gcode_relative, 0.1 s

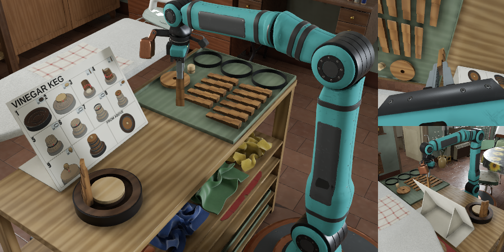R 664 -50 177, 0 0 -100, -48 88 0, 10. Camera -172 965 938, 49 -63 -60, -79 -62 0

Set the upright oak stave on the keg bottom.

G91 G1 X-2.2 Y18.1 Z3.7 A0.0 B0.0 C-3.9 S0.1
